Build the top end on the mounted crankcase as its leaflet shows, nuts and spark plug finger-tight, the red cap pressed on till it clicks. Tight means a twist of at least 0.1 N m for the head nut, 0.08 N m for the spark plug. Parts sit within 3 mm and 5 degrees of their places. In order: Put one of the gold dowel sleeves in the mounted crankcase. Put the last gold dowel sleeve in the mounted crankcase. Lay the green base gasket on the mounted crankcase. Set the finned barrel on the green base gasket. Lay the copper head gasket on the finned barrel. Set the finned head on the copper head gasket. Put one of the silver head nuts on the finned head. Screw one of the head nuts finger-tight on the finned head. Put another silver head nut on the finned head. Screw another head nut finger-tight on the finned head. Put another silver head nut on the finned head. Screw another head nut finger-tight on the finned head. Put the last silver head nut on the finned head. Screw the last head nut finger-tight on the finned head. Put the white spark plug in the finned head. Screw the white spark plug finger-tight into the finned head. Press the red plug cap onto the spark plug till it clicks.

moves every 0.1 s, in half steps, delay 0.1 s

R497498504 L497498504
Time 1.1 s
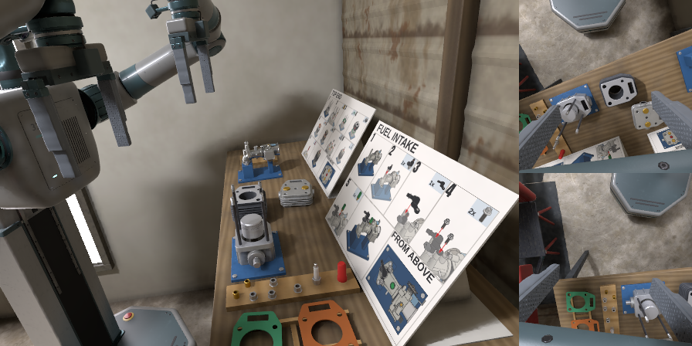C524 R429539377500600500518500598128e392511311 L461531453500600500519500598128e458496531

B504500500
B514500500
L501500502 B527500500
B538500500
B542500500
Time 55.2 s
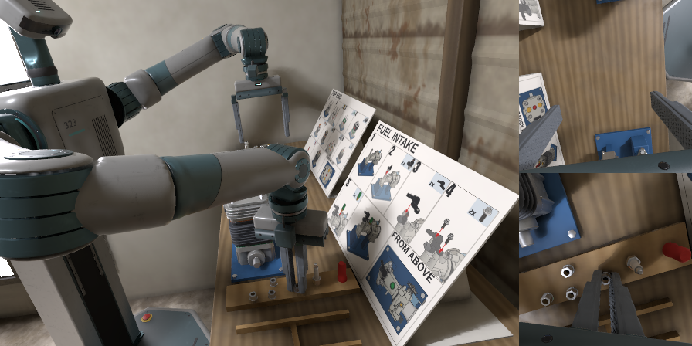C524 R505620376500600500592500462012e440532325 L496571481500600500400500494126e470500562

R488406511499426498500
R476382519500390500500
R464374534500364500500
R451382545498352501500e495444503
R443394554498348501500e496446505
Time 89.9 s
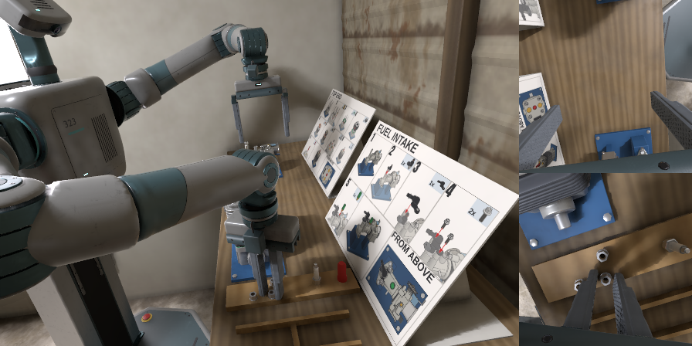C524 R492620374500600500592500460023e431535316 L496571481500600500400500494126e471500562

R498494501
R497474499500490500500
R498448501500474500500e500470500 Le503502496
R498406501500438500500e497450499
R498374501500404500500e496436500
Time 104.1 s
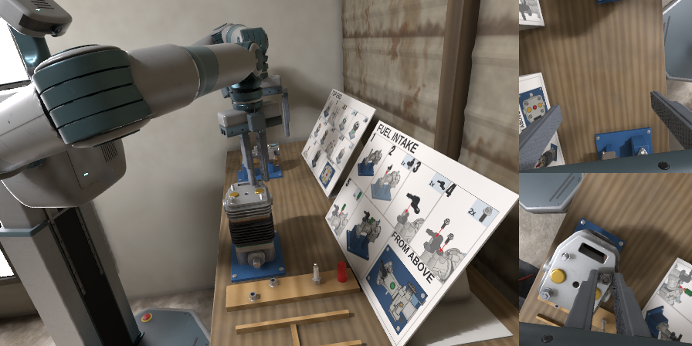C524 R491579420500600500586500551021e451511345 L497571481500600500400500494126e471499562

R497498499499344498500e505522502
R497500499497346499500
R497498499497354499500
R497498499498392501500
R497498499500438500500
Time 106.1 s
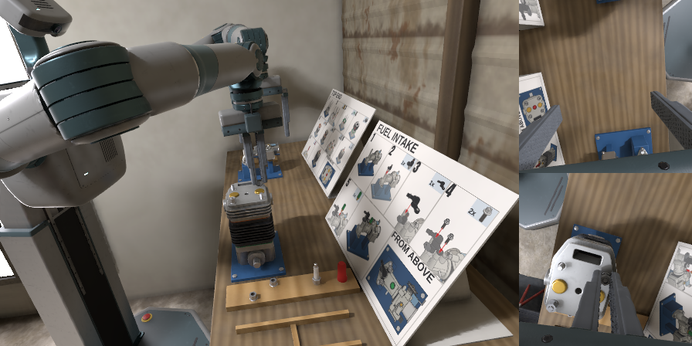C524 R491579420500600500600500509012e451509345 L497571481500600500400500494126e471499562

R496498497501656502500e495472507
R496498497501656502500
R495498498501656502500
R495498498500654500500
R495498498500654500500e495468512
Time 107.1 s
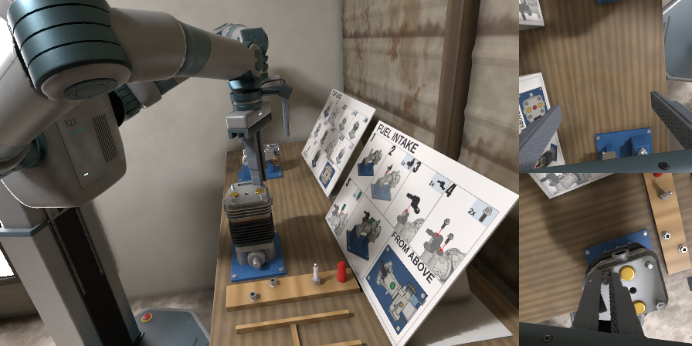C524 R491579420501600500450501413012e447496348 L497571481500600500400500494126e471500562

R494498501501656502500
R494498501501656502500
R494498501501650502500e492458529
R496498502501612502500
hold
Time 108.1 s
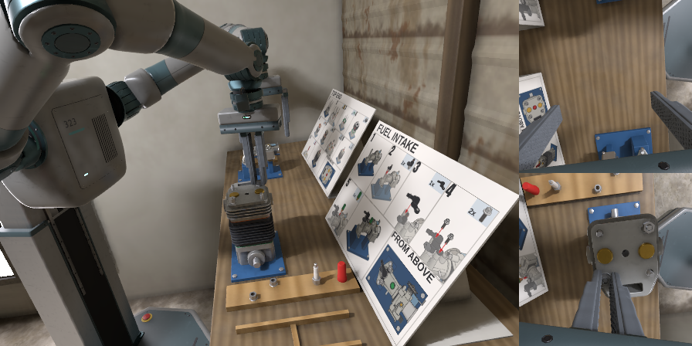C524 R491579420500600500402500521012e444485354 L497571481500600500400500494126e471500562

hold
R496498502500450500514
R496498502500402500509
R496498502500362500500
R497498499500350500500
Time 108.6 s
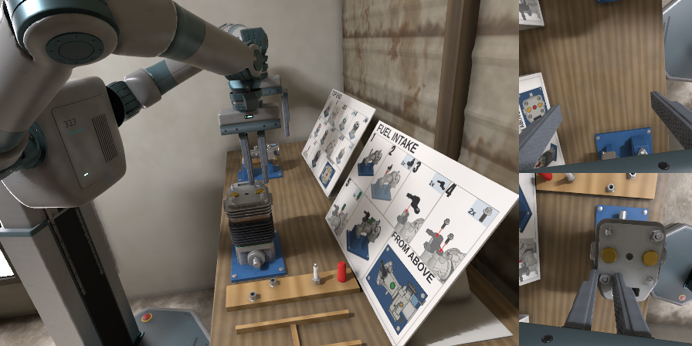C524 R491579421500600500402500481021e445488352 L496571481500600500400500494126e471500562

R498500496500346500500
R498500496500344500500e511544483
R497498499499344498500
R497498499499344498500
R497498499499344498500
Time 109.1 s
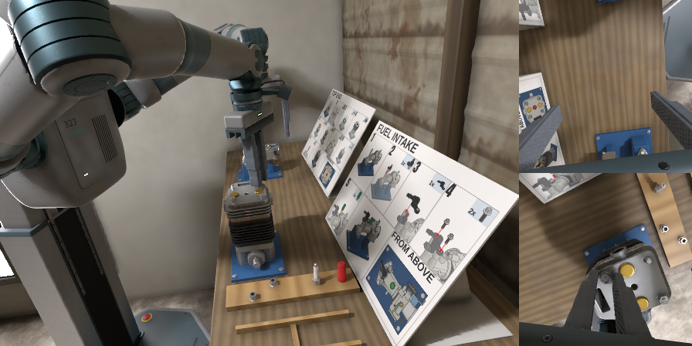C524 R491579420500600500461500408021e447495349 L497571481500600500400500494126e471500562

R497500499500344500500
R499498498500344500500e509536491
R497498499500346500500
R497498499500346500500
R497498499499344498500
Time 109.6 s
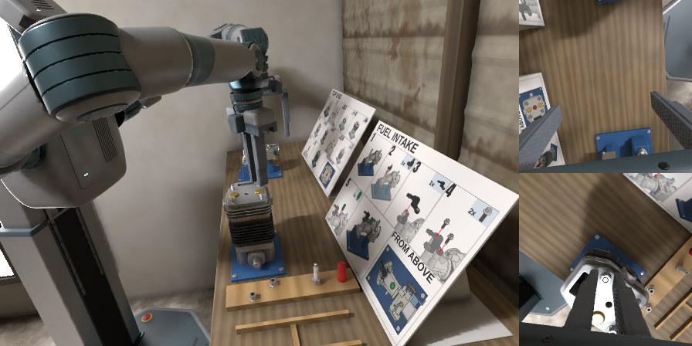C524 R491579420500600500563500423021e449503346 L497571481500600500400500494126e471500562

R497498499499344498500e509534495
R497500499499344498500
R497500499500344500500
R497500499500344500500e506526499
R499498498500346500500
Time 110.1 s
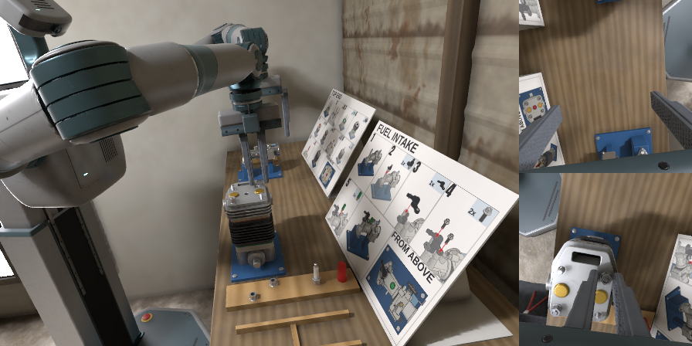C524 R491579420500600500598500521021e450509345 L497571481500600500400500494126e471500562

R497498499499346498500
R497498499499344498500
R497498499499344498500
R497500499497346499500e508526503
R497498499497354499500
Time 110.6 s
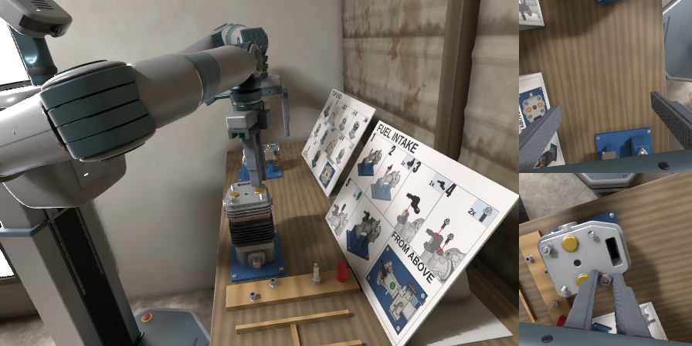C524 R491579420500600500527499596021e451514344 L497571481500600500400500494126e471500562

R497498499498392501500
R497498499500438500500
hold
hold
hold
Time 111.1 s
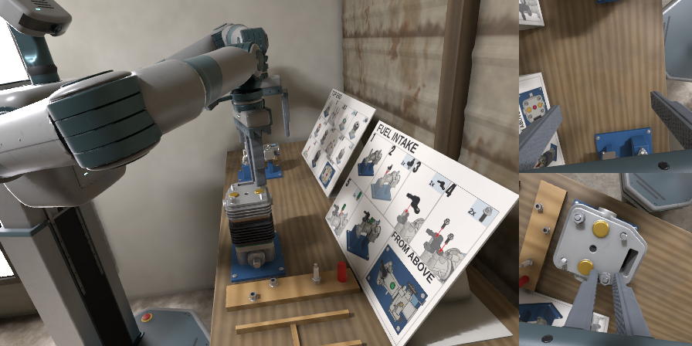C524 R491579420500600500469500595021e452517345 L497571481500600500400500494126e471499562

hold
R497498499500546500479
R497498499500592500500e499488503
R497498499500630500500
R497498499500644500500e497478504
R497498499500650500500
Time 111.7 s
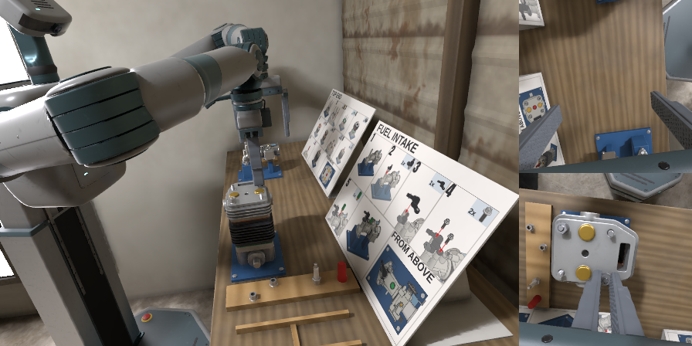C524 R491579420500600500507500600013e452516345 L497571481500600500400500494126e471499562

R497498499501652502500
R497498499501654502500e496474505
R497498499501656502500
R496498497500656500500
R496498497500656500500
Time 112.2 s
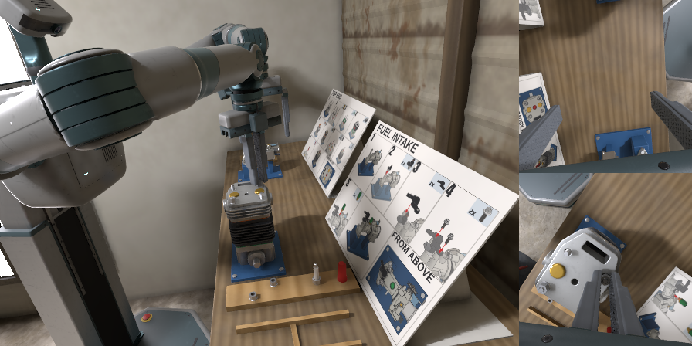C524 R491579420500600500591500542013e451511345 L497571481500600500400500494126e471500562

R496498497500656500500
R496498497500656500500e495470507
R496498497500656500500
R495498498501656502500
R495498498501654502500
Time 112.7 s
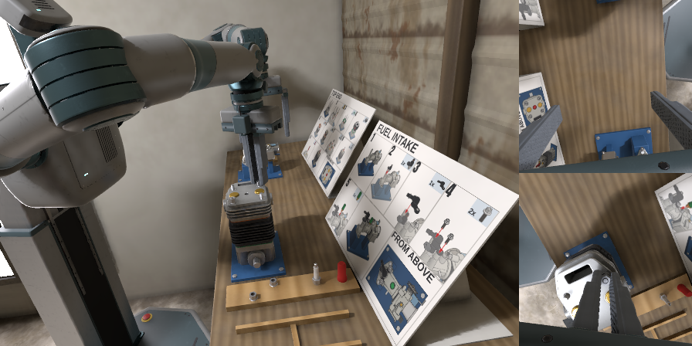C524 R491579420500600500579500439013e449505346 L497571481500600500400500494126e471500562

R495498498501654502500
R495498498501654502500e496468513
R495498498501656502500
R496498500501656502500
R494498501501656502500
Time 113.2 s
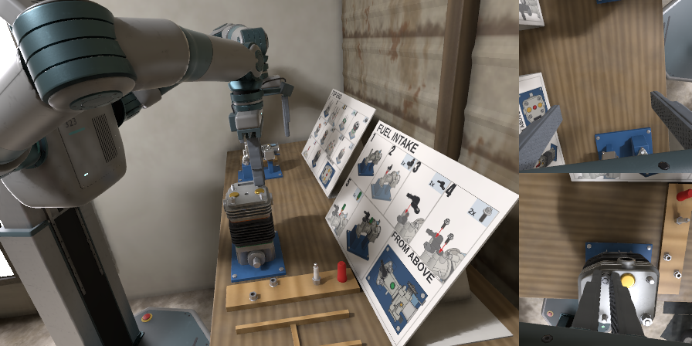C524 R491579420500600501483501401013e448498347 L497571481500600500400500494126e471500562

R494498501501656502500e493460522
R494498501501656502500
R494498501501656502500
R494498501501652502500
R496498502501616502500
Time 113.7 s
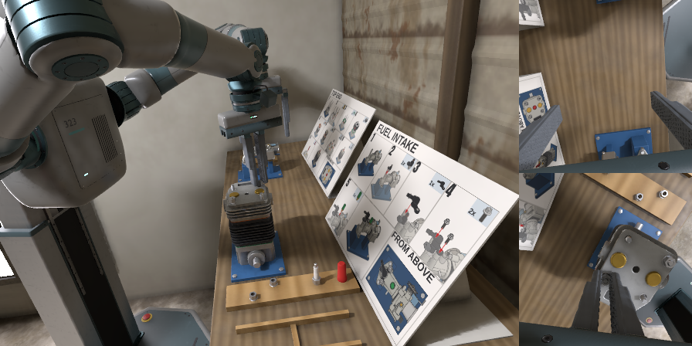C524 R491579420501600500405501470013e446490350 L497571481500600500400500494126e471500562

R496498502501568502500
hold
R496498502
R496498502500502500500
hold
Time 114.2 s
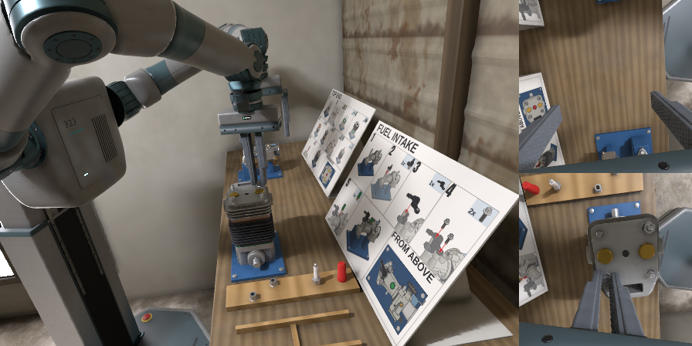C524 R491579420500600500402500521013e445486353 L497571481500600500400500494126e471500562

hold
hold
R496498502500452500514
R496498502500406500509
R496498500500368500500e514542484
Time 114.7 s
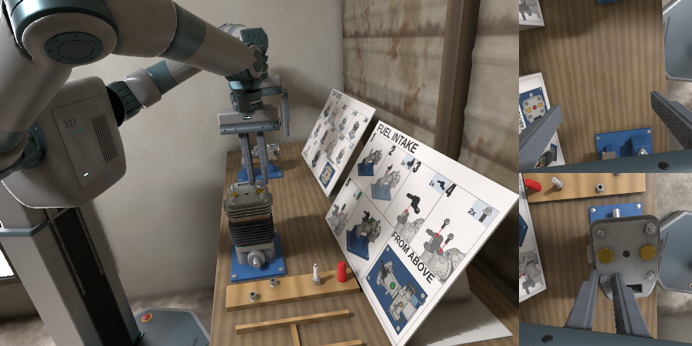C524 R491579420500600500401500510025e445486353 L496571481500600500400500494126e471500562

R499500498500356500500
R499498498499352498500
R497500499499352498500
R497498499499350498500
R497498499500350500500e510538488
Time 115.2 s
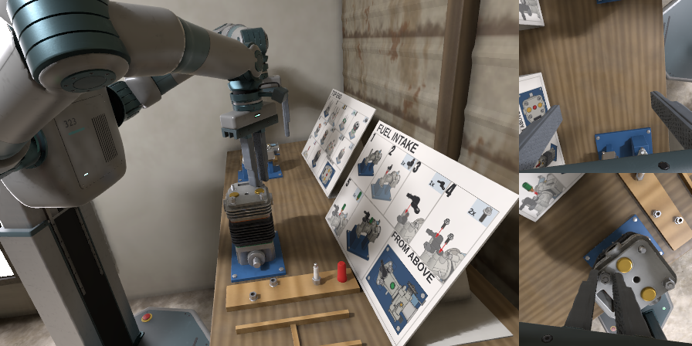C524 R491579420500600500438500422022e447494349 L497571481500600500400500494126e471500562

R497498499500350500500
R499498498500352500500
R497500499499352498500
R497498499499350498500
R497500499499350498500e508532494
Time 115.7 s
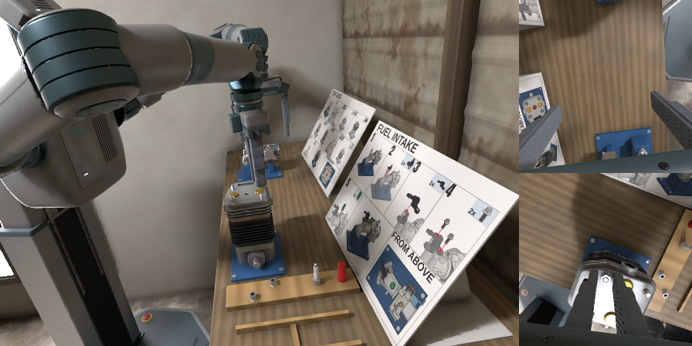C524 R491579420500600500537500407022e449502347 L497571481500600500400500494126e471500562

R497498499500350500500
R497498499500352500500
R497498499500352500500
R497498499500352500500e506526499
R497498499499350498500
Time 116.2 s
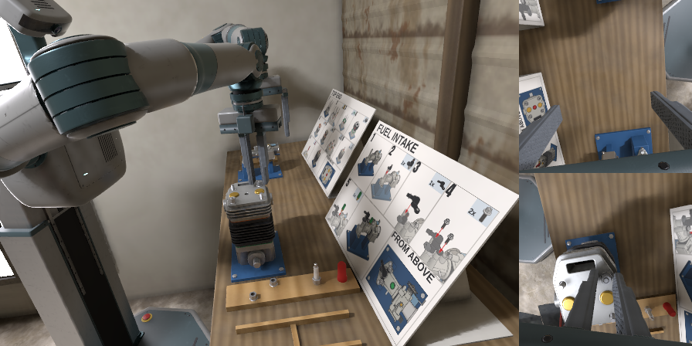C524 R491579420500600500599500485022e450508345 L497571481500600500400500494126e471500562

R499498498499350498500
R497500499499358498500
R496500497500398500500
R497498499500442500500
hold
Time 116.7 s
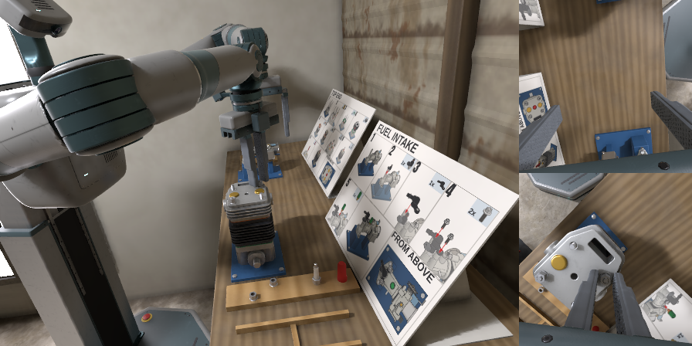C524 R491579420500600500571500570021e451513345 L497571481500600500400500494126e471500562

R497498499
hold
hold
R497498499500544500479
R497498499500588500500e500486504
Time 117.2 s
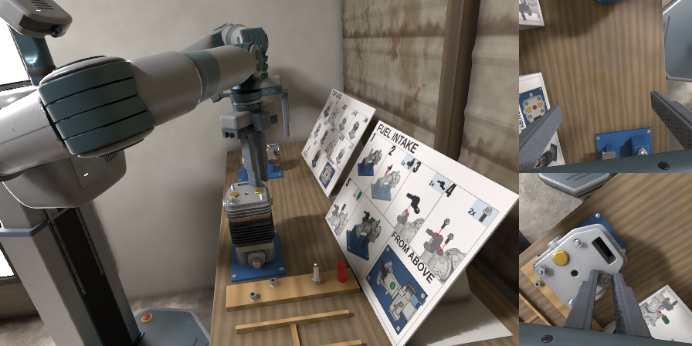C524 R491579420500600500567500574021e451513345 L497571481500600500400500494126e471500562

R497498499500624500500
R497498499500636500500
R497498499500640500500e496476505
R497498499501642502500
R497498499501642502500
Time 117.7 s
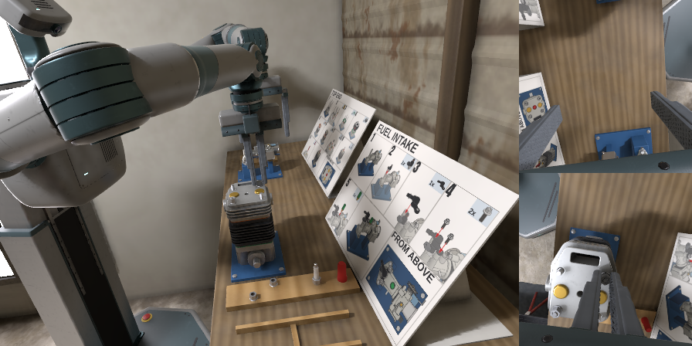C524 R491579420500600500600500498012e451510345 L497572481500600500400500494126e471500562

R497498499501642502500
R495498498500640500500e495472507
R495498498500640500500
R496498500500640500500
R496498500500642500500
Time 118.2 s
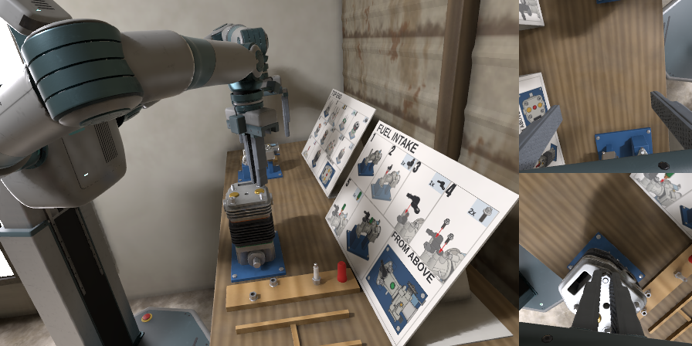C524 R491579420500600500553500415012e449504346 L497571481500600500400500494126e471500562

R496498500500642500500e497472511
R496498500500640500500
R496498500501640502500
R496498500501640502500e494466514
R496498500501642502500
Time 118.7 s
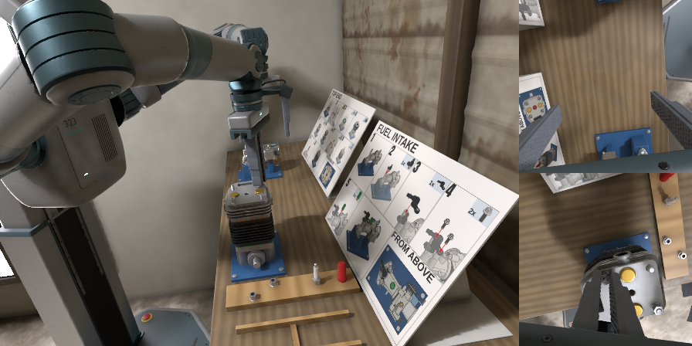C524 R491579420500600500459500409012e448498348 L497571481500600500400500494126e471500562

R496498500500634500500
R496498500500598500500
hold
hold
hold
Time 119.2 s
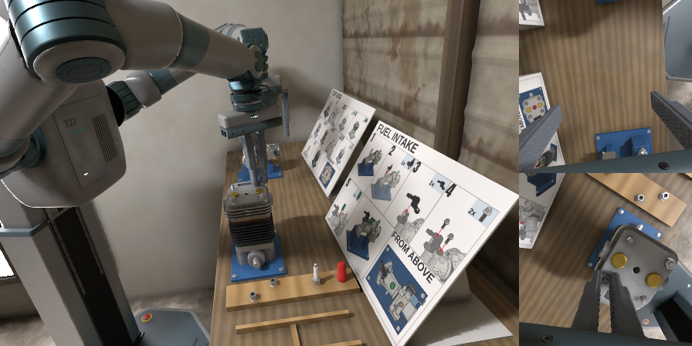C524 R491579420500600500409500458013e446492350 L497571481500600500400500494126e471500562

hold
hold
R496498500500548500500
R496498500501592502500
R496498500501604502500
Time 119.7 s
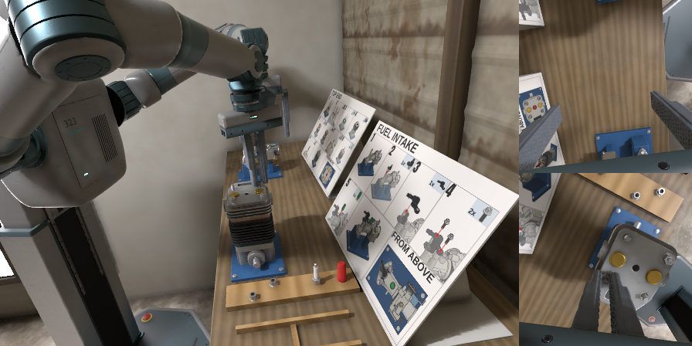C524 R491579420500600500405500470013e446491350 L497571481500600500400500494126e471500562

R496498500501588502500
R496498500500568500500
R496498500500558500500e497482515
R496498500500554500500e493466526
R494500501501550502500e482430552
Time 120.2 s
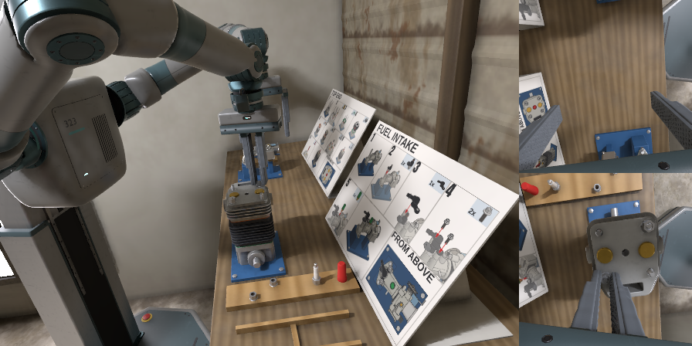C524 R491579420500600500403500526014e445487353 L497572481500600500400500494126e471500562

R496498500500536500500e482432552
hold
hold
hold
hold
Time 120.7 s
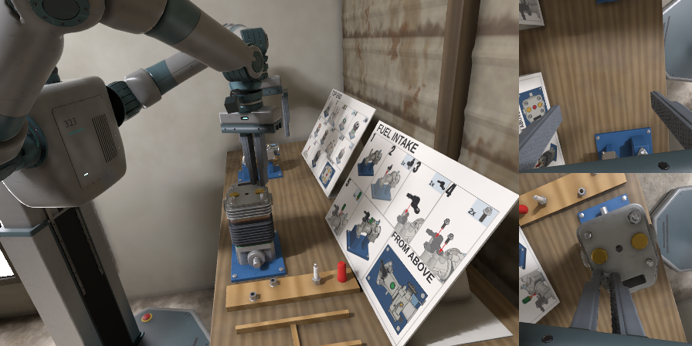C524 R491579420501600500410501544014e442476360 L497572481500600500400500494126e471500562

R496498500501500502515
R496498500501500502508
hold
hold
hold
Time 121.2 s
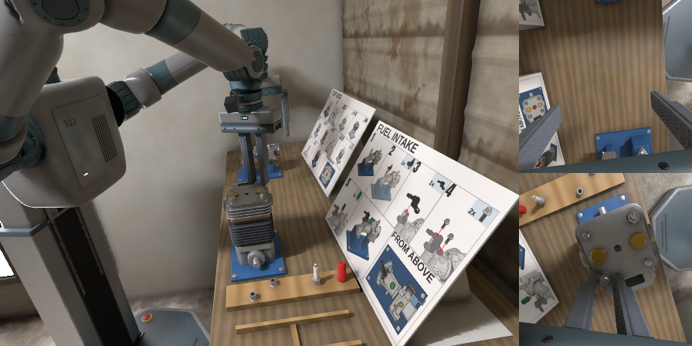C524 R491579420500600500410500544022e442476360 L496571481500600500400500494126e471500562

R496482497500490500500
R495458496499476498500
R493438472499444498500
R485434440499408498500
R479450407500380500500
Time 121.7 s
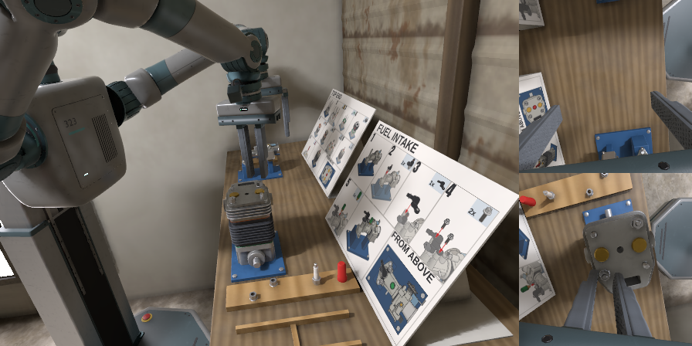C524 R491573419500600500404500528022e440475358 L497571481500600500400500494126e471500562

R474478388500364500500e469576370
R475502382500358500500e479630355
R474518385500360500500e486670359
R478524388499364498500e479660380
R479534394497366499500
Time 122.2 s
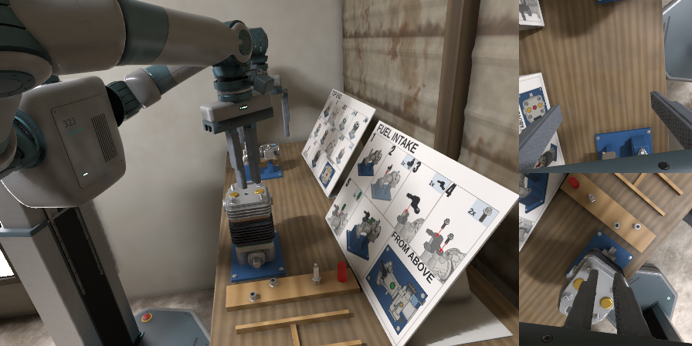C524 R487570397500600501422501438022e435492332 L497571481500600500400500494126e471500562

R478542401497366499500e462604423
R478558414497364499500e465598437
R481574424497362499500
R487592439497360499500
R490606454498356501500
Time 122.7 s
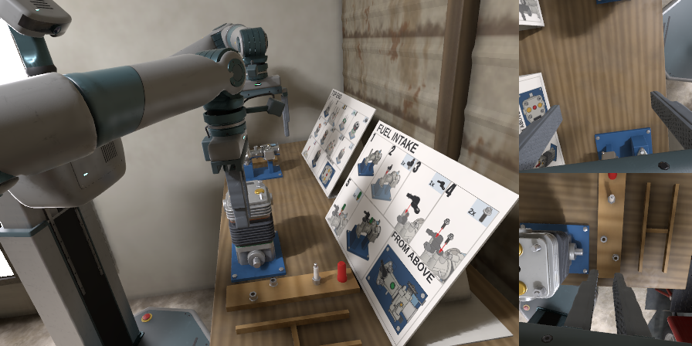C524 R483581379500600500505500400022e427515315 L496571481500600500400500494126e471500562

R492618471500356500500
R494626485500358500500e497570490
R495616496499374498500e503568496 Le503502496
R497594499499402498500e506558499
R496562502499436498500e504548503
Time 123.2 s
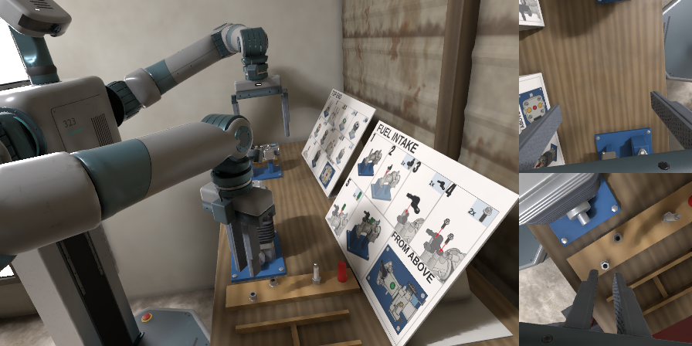C524 R482605374500600500585500447022e425530311 L497571481500600500400500494126e471500562

R498532501e504528503
Re504510503
hold
hold
hold
